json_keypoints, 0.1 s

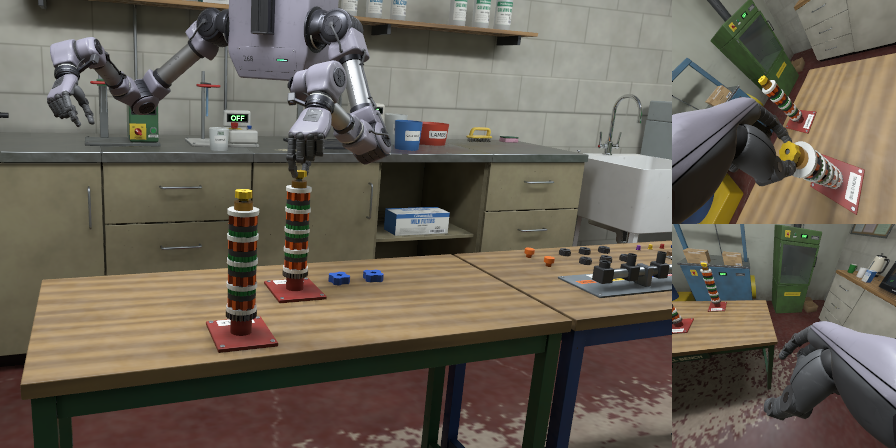R 483 -317 323, -18 42 -89, 95 31 -5, 40, tips 15 9 124, 24 84 126, 5 43 74, -11 40 66, -27 38 59. L 504 394 279, 0 1 -100, -98 -18 0, 10, tips 13 -29 124, 22 -64 125, 5 -44 66, -11 -40 58, -27 -38 54. Base. Camera 1645 1095 493, -86 -46 -24, -48 88 6
{"right": {"points": [505.0, -367.2, 429.9, 454.8, -326.4, 324.4, 511.6, -307.8, 321.6], "thumb": [15.2, 8.6, 124.3], "index": [23.8, 83.7, 125.5], "middle": [5.0, 43.2, 74.1], "ring": [-11.3, 40.0, 65.8], "little": [-27.1, 37.7, 59.4]}, "left": {"points": [503.6, 392.8, 399.0, 488.7, 390.9, 279.0, 518.4, 396.3, 279.0], "thumb": [12.5, -28.7, 124.0], "index": [22.0, -63.9, 125.3], "middle": [5.0, -43.9, 66.1], "ring": [-11.5, -40.2, 58.3], "little": [-27.2, -37.9, 53.5]}, "base": [0.0, 0.0, 0.000]}

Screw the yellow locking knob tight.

{"right": {"points": [505.1, -366.9, 429.9, 455.1, -326.1, 324.4, 511.5, -307.6, 321.6], "thumb": [15.1, 8.7, 124.3], "index": [23.3, 83.9, 125.5], "middle": [5.0, 43.3, 73.4], "ring": [-11.4, 40.4, 66.0]}, "left": {"points": [505.3, 394.0, 400.0, 494.9, 394.6, 280.0, 514.8, 393.2, 279.9], "thumb": [18.7, -56.4, 113.9], "index": [20.0, -38.1, 113.3], "middle": [5.0, -43.9, 63.1], "ring": [-11.4, -41.0, 57.0], "little": [-27.2, -38.7, 52.4]}}
